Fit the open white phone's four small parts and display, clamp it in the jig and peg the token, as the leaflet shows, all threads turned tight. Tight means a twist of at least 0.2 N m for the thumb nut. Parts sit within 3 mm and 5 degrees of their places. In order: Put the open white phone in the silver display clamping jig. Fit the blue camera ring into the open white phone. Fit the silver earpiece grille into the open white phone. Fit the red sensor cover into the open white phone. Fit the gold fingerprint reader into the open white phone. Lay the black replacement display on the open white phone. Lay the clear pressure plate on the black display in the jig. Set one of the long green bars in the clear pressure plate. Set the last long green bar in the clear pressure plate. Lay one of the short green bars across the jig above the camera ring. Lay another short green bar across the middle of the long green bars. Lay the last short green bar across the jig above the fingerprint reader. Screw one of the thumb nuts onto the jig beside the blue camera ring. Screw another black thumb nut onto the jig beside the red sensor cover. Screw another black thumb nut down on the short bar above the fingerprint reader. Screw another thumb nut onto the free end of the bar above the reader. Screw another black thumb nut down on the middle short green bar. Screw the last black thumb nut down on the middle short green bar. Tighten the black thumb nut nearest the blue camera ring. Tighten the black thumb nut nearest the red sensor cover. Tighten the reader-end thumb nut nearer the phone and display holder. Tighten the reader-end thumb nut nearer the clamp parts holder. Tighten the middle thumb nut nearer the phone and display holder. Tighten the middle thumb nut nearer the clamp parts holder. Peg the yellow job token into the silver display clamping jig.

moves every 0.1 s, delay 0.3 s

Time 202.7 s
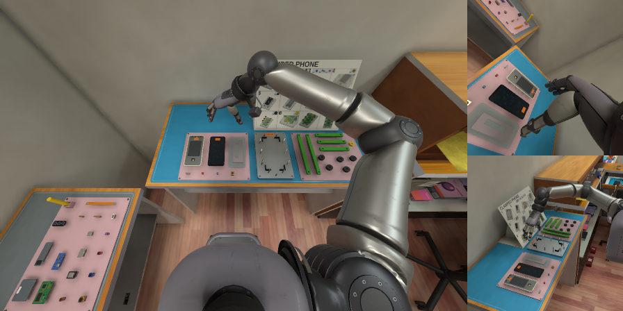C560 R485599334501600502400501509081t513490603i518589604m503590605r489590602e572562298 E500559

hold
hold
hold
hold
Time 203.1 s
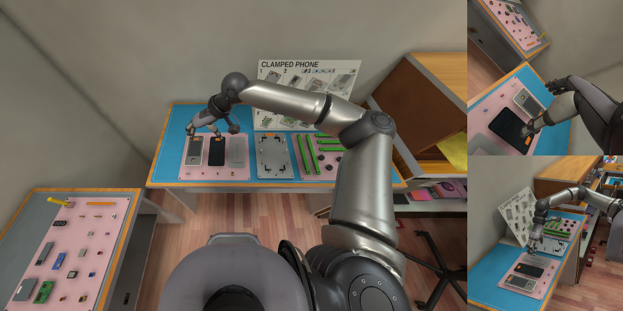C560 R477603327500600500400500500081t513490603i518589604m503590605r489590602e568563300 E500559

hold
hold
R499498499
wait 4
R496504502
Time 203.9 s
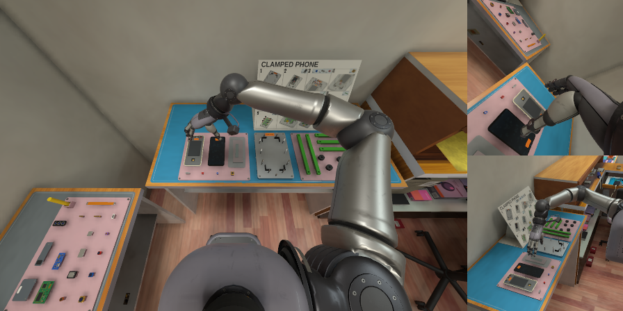C560 R477603327500600500400500500081t513490603i518589604m503590605r489590602e568563300 E500559

R491510507500499500500
R484520516500498499500
R476529525500496499500
R470538533500495500500
R466543537501495500500
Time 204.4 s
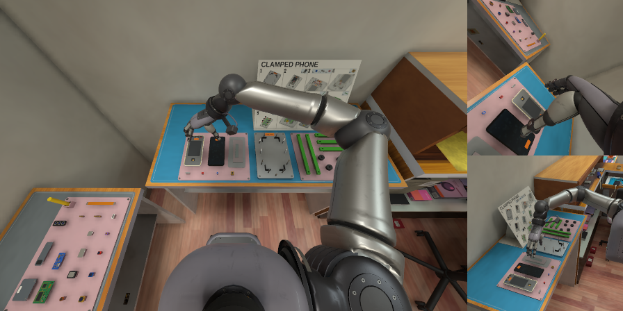C560 R475605329500600500400500499081t513490603i518589604m503590605r489590602e565564301 E500559

R466546537501495500500
R468547534501496500500t500501500r500499500e444532506
R474544527501496500500t500505501i500497501m500498500
R482540519t501500500i500499500m500499500r500499500
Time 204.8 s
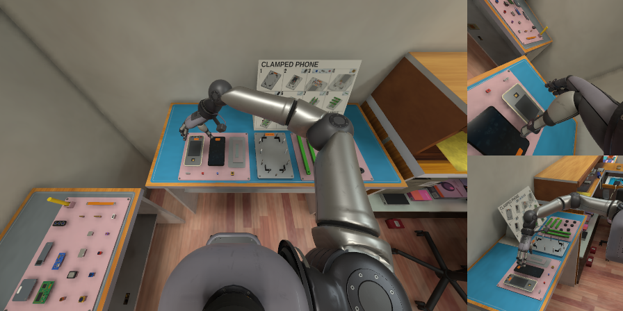C560 R465618341500600499400500494081t513490603i518589604m503590605r489590602e550571305 E500559

R489536511t500499500m500499500
R494534506i500501500
R496530502
R498524501
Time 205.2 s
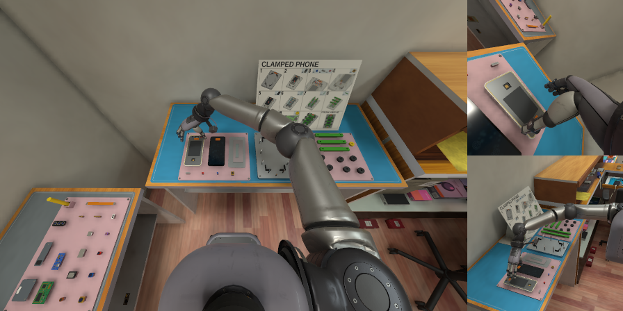C560 R458632348500600500400500490081t513491604i518587605m503589605r489589602e537580305 E500559

R499516500
hold
hold
hold
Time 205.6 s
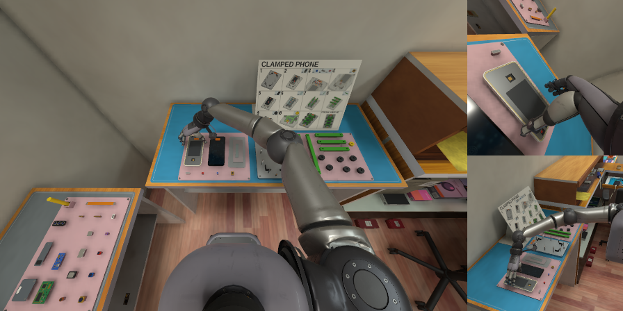C560 R457641349500600500400500490081t513490604i518588605m503588605r489589602e533584305 E500559

hold
R500503499500499500500
R500506499
R499509499
R499510499t500503501i500495501m500496500r500496500
Rt500504501i500494501m500495500r500495500
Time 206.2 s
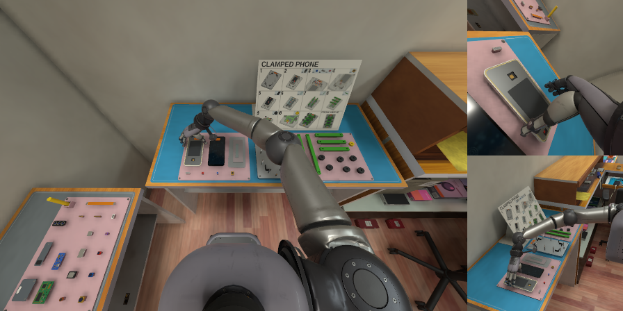C560 R457642349500600500401500490081t513490604i518588605m503588605r489589602e532585304 E500559

R500504499t500504501i500495500m500495500r500495500
Rt500506500m500495500r500495500
Ri500502500m500495500r500495500
Rt500499500m500495500r500495500
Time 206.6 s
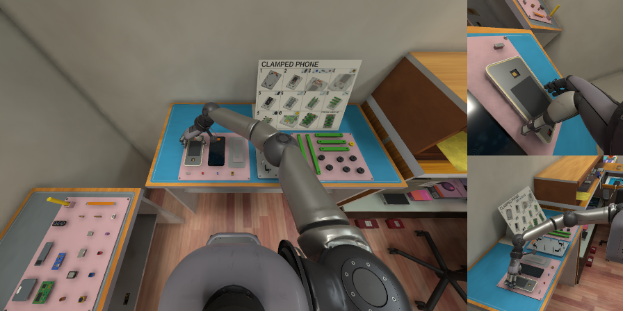C560 R457645349500600500401500489077t513494605i518582605m503584605r490584602e532586304 E500559

Rt500501500i500497500m500499500r500495500
Rt500508501i500493500m500499500
Rt500516502i500491501m500499500
R500496499t500518501i500492501m500497500
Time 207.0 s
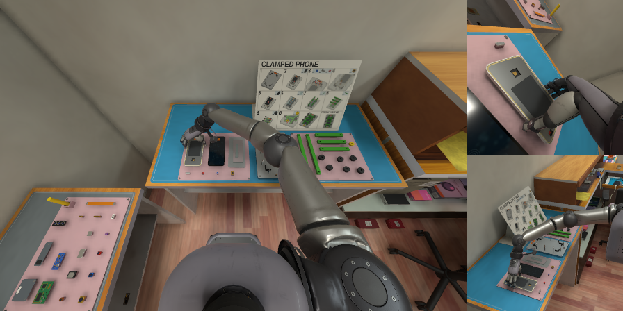C560 R457645349500600500401500489075t513495604i518584605m503580605r490579602e531586304 E500559

R500492499
R500488499i500490501m500495500r500497500
R500487499t499515501
R500490499
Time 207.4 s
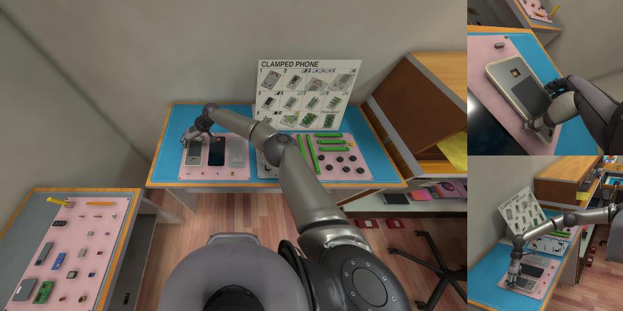C560 R457644349500600500401500489071t514498605i518581605m503580605r490578602e532586304 E500559

R499493499
hold
hold
hold
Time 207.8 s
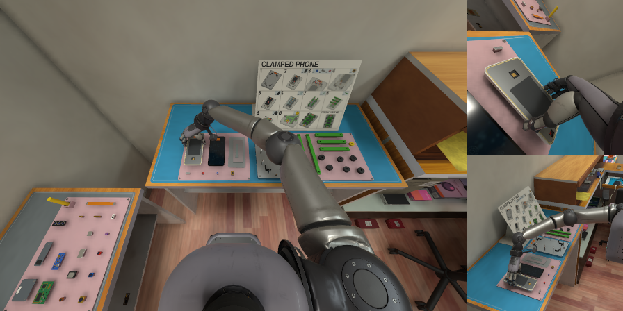C560 R457642349500600500401500489071t513497605i518581605m503580605r490578602e533584304 E500559

hold
R500492499
R501484499e503496502
R505471499
R511461498
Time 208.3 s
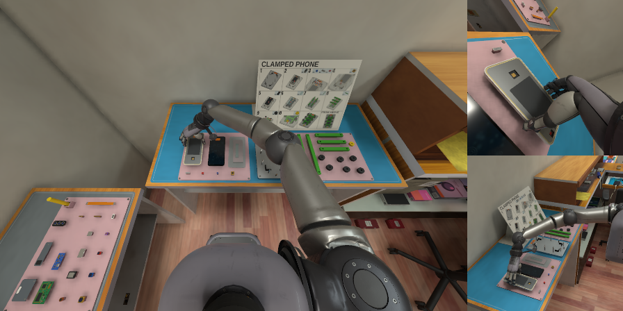C560 R457641349500600500401500489071t513497605i518581605m503580605r490578602e533584304 E500559

R526459498
R542464497499500500500
R557476496498500500500e554490498
R566486496e561497491
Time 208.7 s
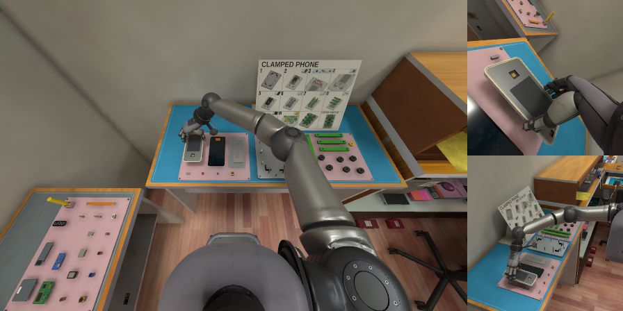C560 R460631349500600500401500489071t513497605i518581605m503580605r490578602e538579306 E500559

R571494496498500500500e559501488
R573498495e558501484
R573499495498500500500e554501481
R572499495498500500500e550502478
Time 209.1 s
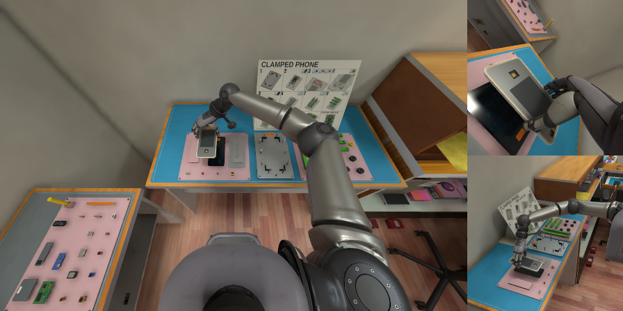C560 R483625348500600498401500490071t513497605i518581605m503580605r490578602e557577304 E500559

R572499496498500500500
R572499496498500499500
R572499495
R572499495498500499500e534500475
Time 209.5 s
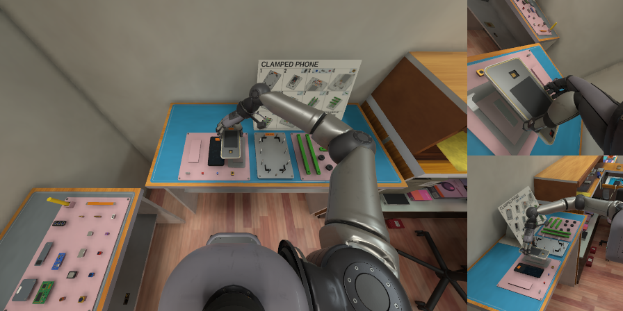C560 R504625347499600497401499490071t513497605i518581605m503580605r490578602e574578297 E500559

R571499496498500500500
R567500496
R555506497498500500500
R540512497
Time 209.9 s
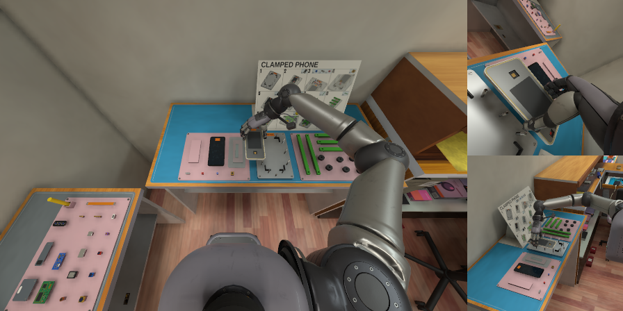C560 R527625346500600495401499490071t513497605i518581605m503580605r490578602e585577289 E500559

R523520498
R511525498
R504528499
R501528499
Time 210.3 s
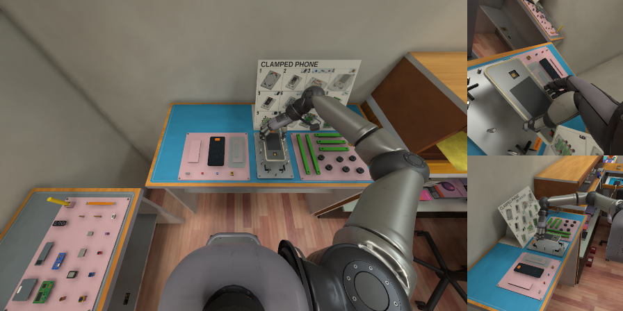C560 R542629345499600494401499489071t513497605i518581605m503580605r490578602e590578284 E500559

R500526500e496513501
R499522499
R498513499
R498506499
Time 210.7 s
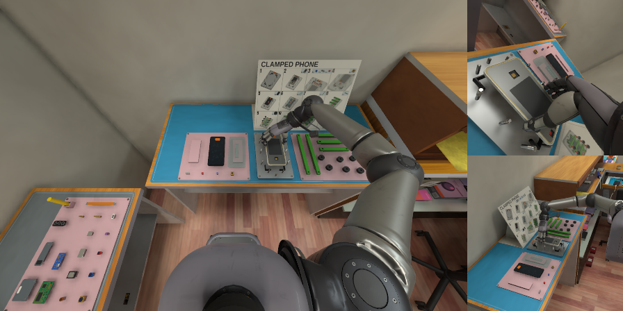C560 R544638345500600493401499490071t513497605i518581605m503580605r490578602e589581285 E500559

hold
hold
hold
R499499499
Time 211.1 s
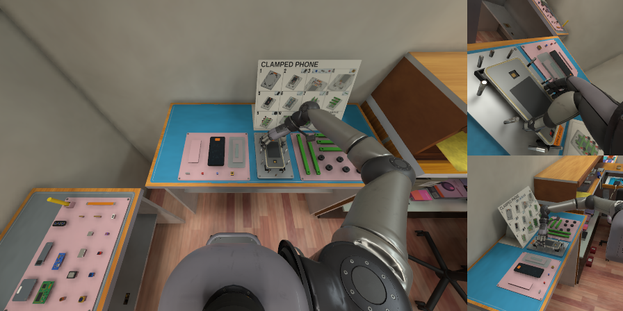C560 R544642345500600493401499490071t513497605i518581605m503580605r490578602e589583285 E500559

R499500499
R499502499
R499505499
R499507499
R499508499t500512501i499493501m500497500
Rt500504500i500498500m500499500r500499500
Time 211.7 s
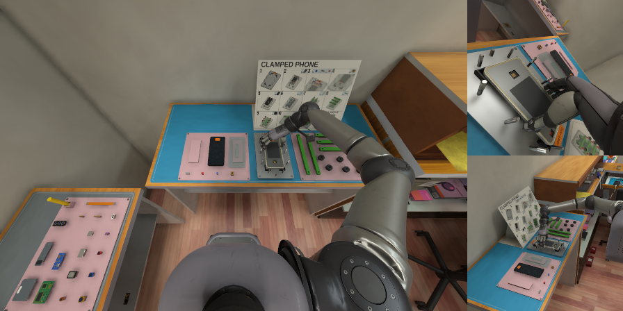C560 R544643345500600493401499490071t513497605i518581605m503580605r490578602e588584285 E500559

Rt500499500i500501500m500501500r500501500
Rt500498500i500502500m500502500r500503500
Rt500497500i500503500m500504500r500504500
hold
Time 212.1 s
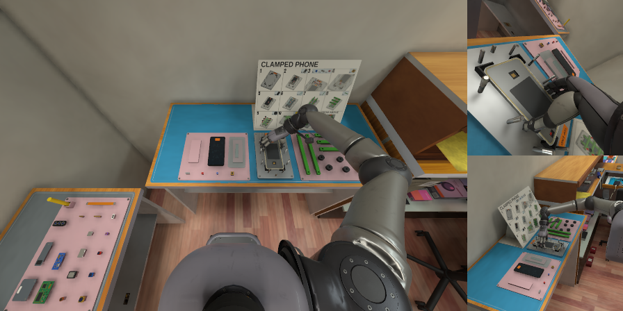C560 R544645345500600493401499489073t513496604i518581605m503580605r489578602e588584285 E500559

Rt500500501
hold
Rm500501500
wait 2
R499493500
R499485500
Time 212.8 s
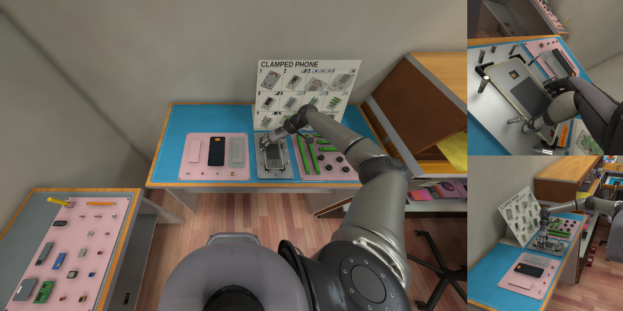C560 R544645345500600493401499490078t513494605i518585605m503584605r489582602e588584285 E500559

R499472500i500501500m500501500r500504500
R499463499
R499463499t500499500
R499469499
R499480499
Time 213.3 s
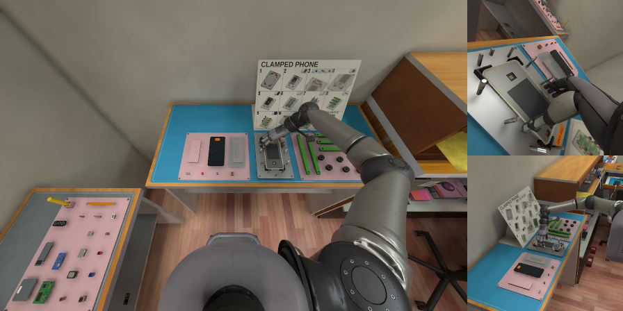C560 R544640345500600493401499490079t513494605i518585605m503585605r489584602e589581285 E500559

hold
hold
hold
hold
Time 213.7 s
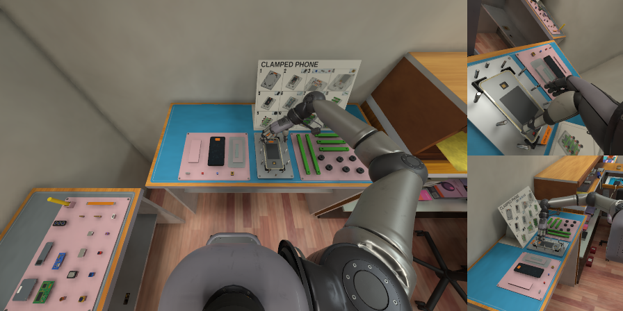C560 R544631345500600494401499490080t513493604i518586605m503585605r489586602e590578284 E500559

Rm500499500
Rt500499500i499501500m500488499r500493501
Rt500498499i497502499m500468488r500474496
Rt500497499i496503499m501457470r501452475
Rm502466460r502457461
Rr501477460
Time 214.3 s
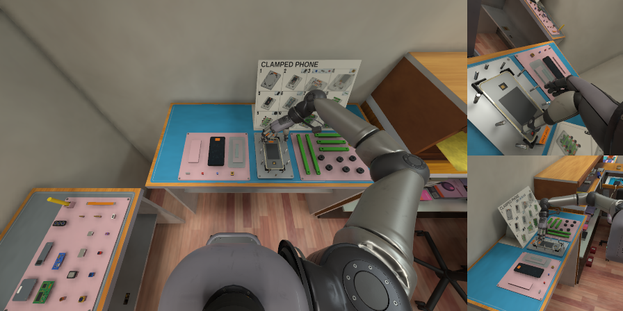C560 R544630345500600493401499490074t513492604i516587605m503570603r489576602e590578284 E500559

Ri499500500m501496486
Rt500499500m500499496
Rm500500499r501500497
R497497498
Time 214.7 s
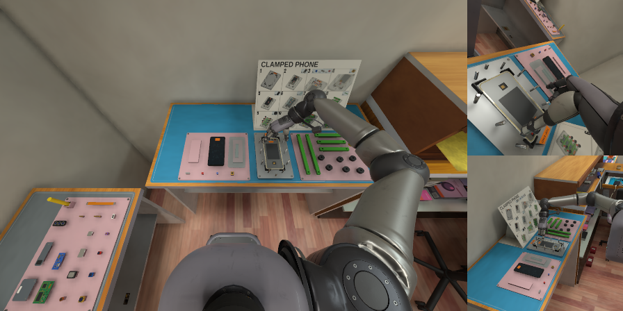C560 R544630345500600493401499490060t513490603i514589604m505537565r491534561e590578284 E500559

R494494497
R485492492t500507501i500492501e502501498
R470493485501501499500t500511498i500489497
R456496478501502499500t500513493i500488493
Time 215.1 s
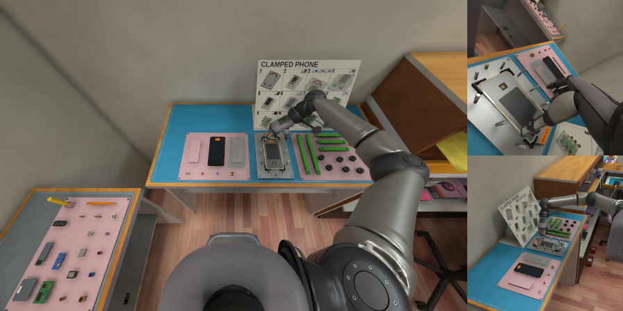C560 R543630345500600493401499490061t513490603i513589604m505537563r492534556e590578284 E500559

R445498473502503500500t500513488i500488487
R439499470502504500500t500511489i500490490
R437499468502504501500t500511493i500490494e496501504
R436499468502503501500t501510496i501490498e492502508
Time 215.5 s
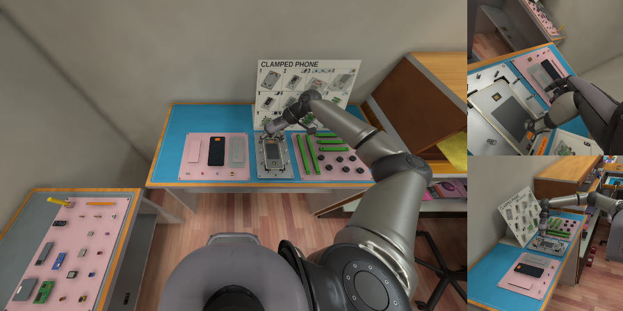C560 R534628341501600494400500491041t513503600i513575600m505537563r492534556e591577283 E500559

R436499468502503501500t501508499i502488500e489502511
R436499468502503500500t501508500i501496500e482499517
R436500468502503500500t500501499i500499499m500500499r500500499e479499519
R440504470502503500500t500497500i500497500r499500500
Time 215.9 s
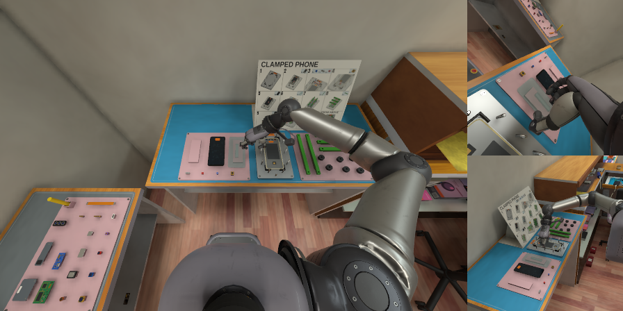C560 R512628330500600497400500495018t514517591i514559592m505537563r492534556e589578286 E500559

R447510473502503501500t500501500
R458517479
R469523484501502501500t500504500i500498500m500500501
R479528489t501504500
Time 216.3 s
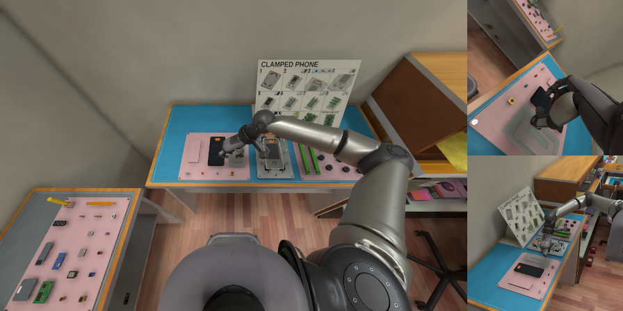C560 R494629321501600499400501498016t514518590i514557592m505537562r492534555e582577292 E500559

R487531493t500501499i500497499r501500500
R493531496t500504498i501495498m500500498r501500498e492517502
R497527498t500499500i500499500m500501500r501500500
R498519499t500503499i500498499m500500499r500500499
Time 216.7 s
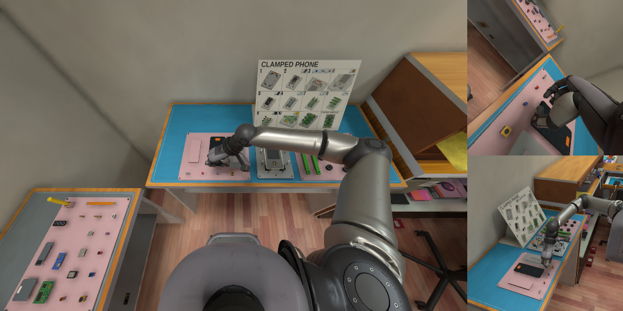C560 R484637317500600500400500500010t514523591i515554592m505536562r491534556e576580296 E500559

R499511500t500501501i499503501m500500501r500500501
hold
hold
hold
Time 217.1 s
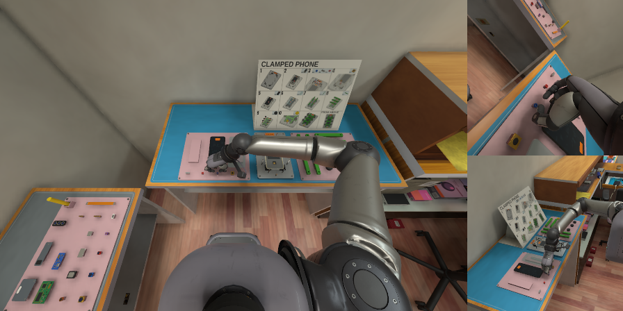C560 R483645316500600500400500500007t514525590i515552591m505537561r492534555e575584296 E500559

hold
R500502499
R499505500
R499507500
R499508500
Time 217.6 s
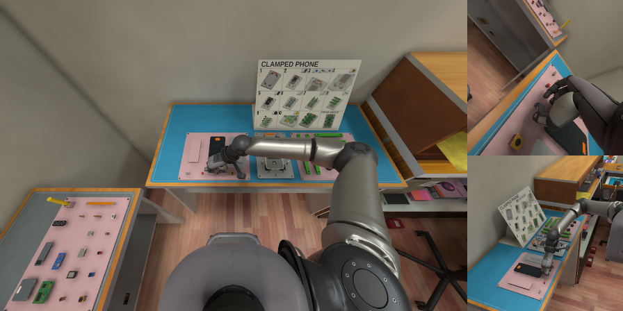C560 R483646316500600500400500500008t514525591i515554592m505536562r492534556e575584296 E500559

hold
hold
hold
Rt500504500i500496500
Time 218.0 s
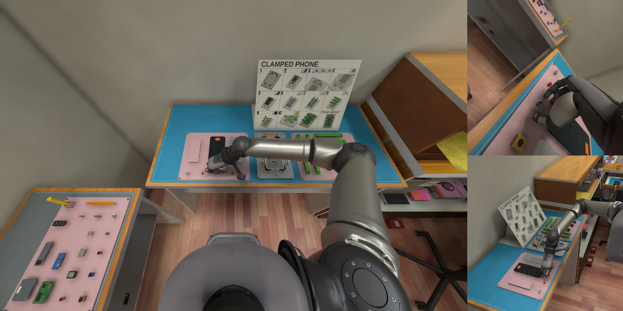C560 R483648316500600500400500500008t514525591i515554592m505536562r492534556e574585296 E500559

Rt500505500i500495500
Ri501495500
Ri501495500
Rt500502500i501495500
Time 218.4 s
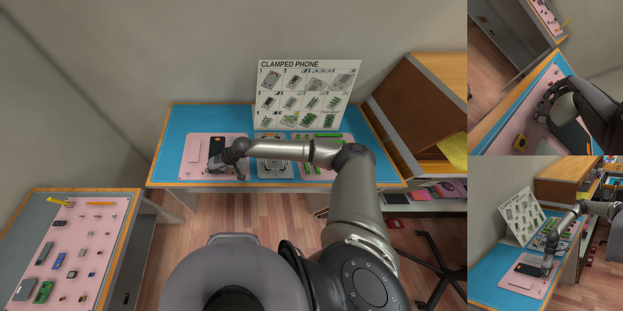C560 R483648316500600500400500500002t514529591i515551592m505536562r492534556e574585296 E500559

Rt500502500i500495500
Rt500503500i500495499
Rt500500499i500498499r500500499
Rm500500499r500500498
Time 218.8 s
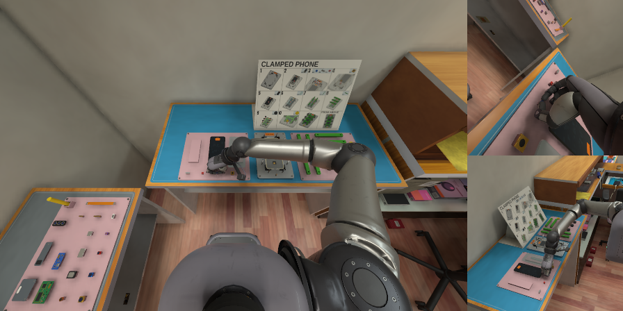C560 R483648316500600500400500500000t514531591i516546592m505536562r492534556e574585296 E500559

Rm500500498
Rt501503499i501497499m500500498
Rm500500498r500501499
Rt500503499
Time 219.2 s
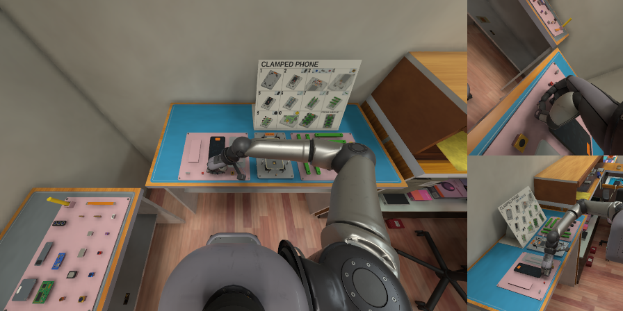C560 R483648316500600500400500500000t514530590i516545592m505536561r492534554e574585296 E500559

Ri500498499
hold
R499498500
R499494500
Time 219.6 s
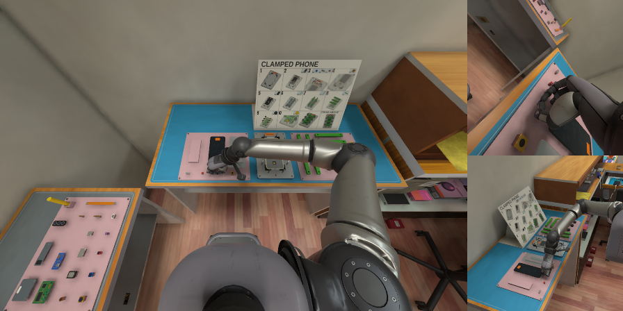C560 R483648316500600500400500500000t514530591i516545592m505536559r492535553e574585296 E500559

R499487500
R499477499
R501467500e504486500
R503458501e508483498
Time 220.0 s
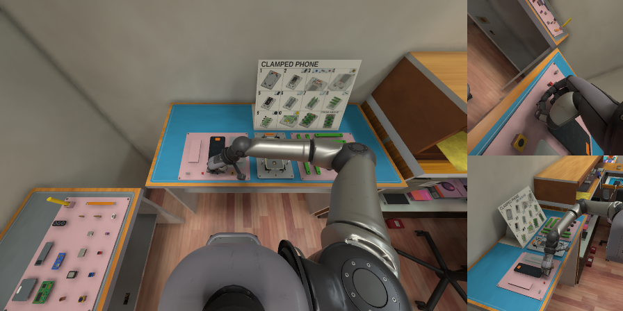C560 R483647316500600500400500500000t514530591i516545592m505536559r492535553e574584296 E500559

R511457509e512484495
R525464519500500501500e518486490
R539475530500500502500e523493485
R549487537e526500481
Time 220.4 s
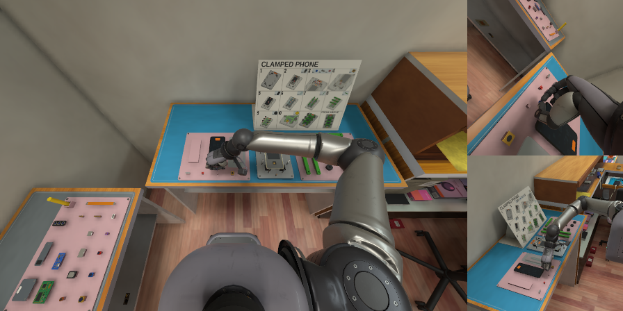C560 R485635317500600500400500501000t514530591i516545592m505536559r492535553e577579295 E500559

R554494541500500503500
R556498543500500503500
R556500543500500503500
R557500544
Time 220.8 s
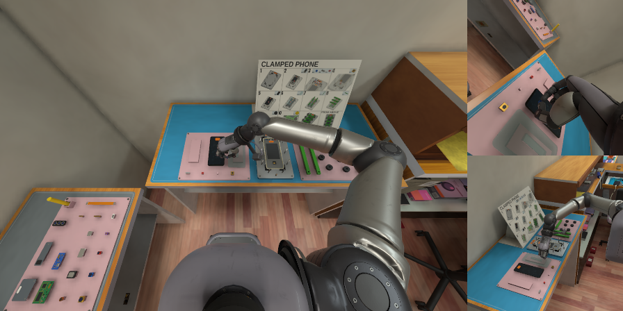C560 R498629328497600500400497501000t514530591i516545592m505536559r492535553e584578290 E500559

R557500543500500502500
R557499543500500503500e499506500
R554500541e494507504
R551502539501500502500
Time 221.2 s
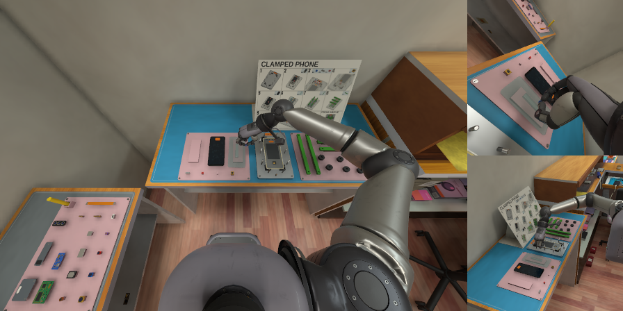C560 R517629342494600500400494501000t514530591i516545592m505536559r492535553e587579287 E500559

R542506532501500502500
R530512523
R518518514
R509522506
